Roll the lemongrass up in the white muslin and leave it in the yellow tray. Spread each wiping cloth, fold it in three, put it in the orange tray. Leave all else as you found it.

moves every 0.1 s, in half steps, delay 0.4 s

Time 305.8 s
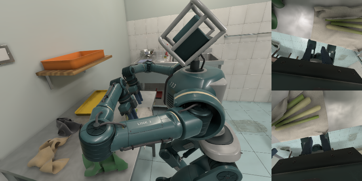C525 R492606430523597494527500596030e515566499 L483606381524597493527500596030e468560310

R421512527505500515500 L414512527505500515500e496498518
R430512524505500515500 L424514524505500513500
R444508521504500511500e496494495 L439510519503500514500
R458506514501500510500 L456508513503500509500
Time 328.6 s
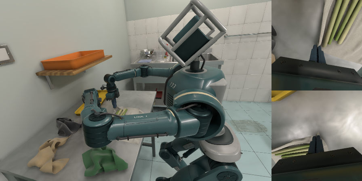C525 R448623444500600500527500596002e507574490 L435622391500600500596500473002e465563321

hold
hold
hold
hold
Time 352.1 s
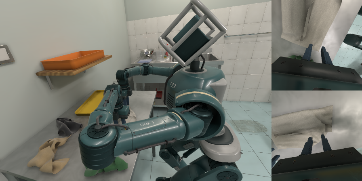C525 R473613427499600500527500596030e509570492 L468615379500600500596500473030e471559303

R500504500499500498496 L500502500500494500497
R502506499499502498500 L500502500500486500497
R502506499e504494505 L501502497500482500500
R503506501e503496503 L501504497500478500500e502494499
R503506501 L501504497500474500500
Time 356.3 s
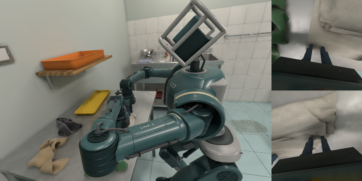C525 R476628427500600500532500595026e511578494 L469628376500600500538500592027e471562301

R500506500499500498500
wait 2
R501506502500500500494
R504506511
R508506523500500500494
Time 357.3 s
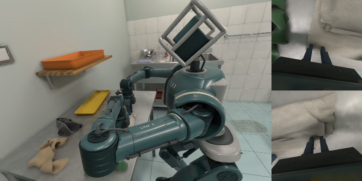C525 R477628429500600500532500595017e512578496 L469628376500600500538500592027e471562301

R500504500500500500497
hold
R500504500500500500497
hold
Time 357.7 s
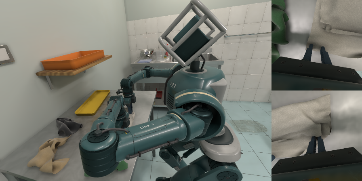C525 R477628430500600500532500595006e513578497 L469628376500600500538500592027e471562301

hold
R500506500499500498504
hold
hold
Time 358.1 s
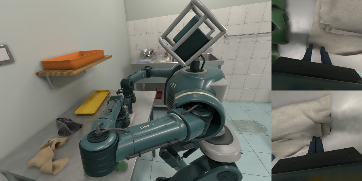C525 R477628430500600500532500595002e513578497 L469628376500600500538500592027e471562301

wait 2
L500504500500500500494
L502504506
L507504514500500500494
R500506500500500500500 L505504515500500500494
L503504508500500500494
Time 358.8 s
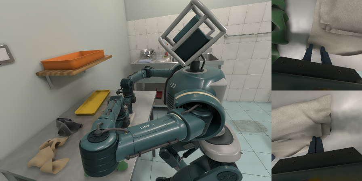C525 R477628430500600499532500595002e513578497 L469628376500600500538500592027e471562301

L501504502500500500494
L500504500500500500496
L500506500499500498497
hold
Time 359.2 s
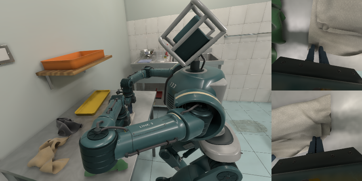C525 R477628430500600500532500595002e513578497 L470628378500600500538500592012e470562303

L499504498500500500497
hold
hold
L500506500500500500504
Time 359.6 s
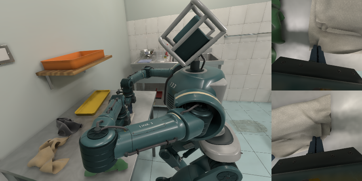C525 R477628430500600500532500595002e513578497 L470628378500600500538500592002e470562303

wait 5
R500502500 L500504500
R502498499
R502494499 L500502500
R500490500 L499500498
R500488500 L499496498
R500486500 L500494500
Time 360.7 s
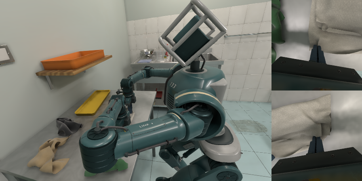C525 R477628430500600500532500595002e513578497 L470628378500600500538500592002e470562303

R502484499 L499494503500502500500
R502486499 L499494503
R504488501 L500494500
R506488500 L500494500
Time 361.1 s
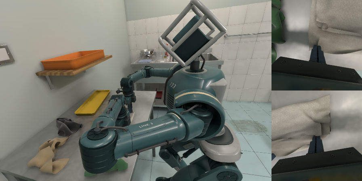C525 R477626430500600499532500595002e513577497 L470627378500600500538500592002e470562303

R511490501 L500494500
R513494502502502499500 L499494503
R515496501 L499494503
R515496501500502500500 L499494503
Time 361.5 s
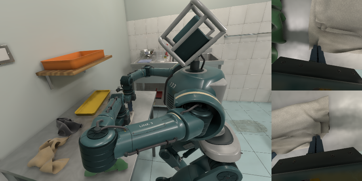C525 R478623430500600500532500595002e513576497 L470626378500600500539500592002e470561303

R515496501500502500500 L498494501
R514496504500502500500 L499494503
R513496502500502500500
R511498501 L501496502
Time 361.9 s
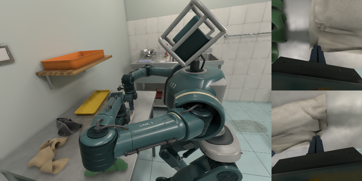C525 R481622430500600500533500594002e514575498 L470624378500600500539500592002e470561303

R509498501500502500500 L500496500
R506498500
hold
R502500499
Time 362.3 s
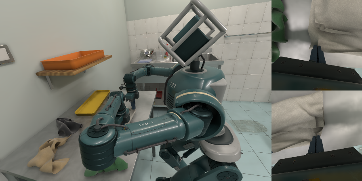C525 R484621431500600500535500594002e515575499 L470623379500600500539500592002e470560304

L500500500
hold
hold
R497498503 L498496501
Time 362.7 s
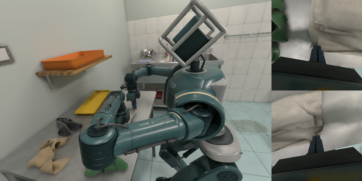C525 R485620431500600500535500594002e515575499 L469623379500600500539500592002e470560304

R497496503 L494494502
R495492504 L492492503
R495492504 L492492503500498500500
R496492506 L492490503
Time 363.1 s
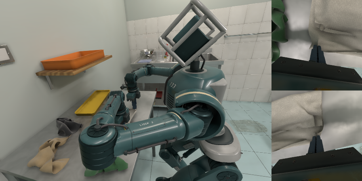C525 R485620431500600500535500594002e515575499 L469623379500600500539500592002e470560304

R494492506 L492490503
R492490507 L491488505
R492488509 L489486506
R492488509 L489486504500498500500
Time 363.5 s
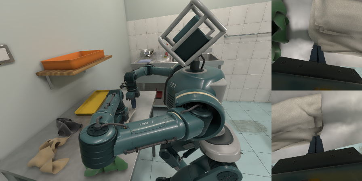C525 R484619432500600500535500594002e515574500 L468621379500600500538500592002e470559304

R490488508 L489486504
R489488506 L487484505
R487490506 L485484505498498501500
R487490506 L485488505
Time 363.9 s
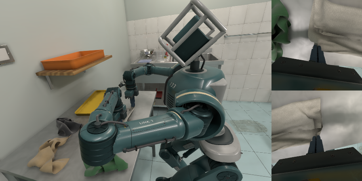C525 R482616434500600500535500594002e516573500 L466618380500600500538500593002e470558305

R487490506 L485488505
R486490507 L484488503
R486490507 L482488504500498500500
R486490507 L483488506
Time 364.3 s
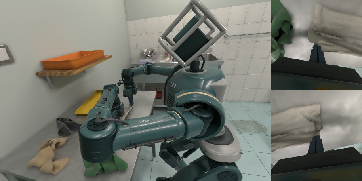C525 R479614435500600500535500594002e515572500 L463615381500600500537500593002e470557307

R487490506 L485488505
R487490506 L485488505
R487490506 L483488506
R487490506 L483490506500498500500e500488506
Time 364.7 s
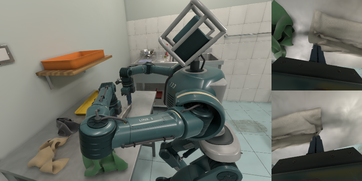C525 R476612436500600500536500593002e515571499 L459612383500600500536500593002e469556308

R487488506 L484490503
R487488506 L484488503
R487488506 L485486505
R487488506 L485486505
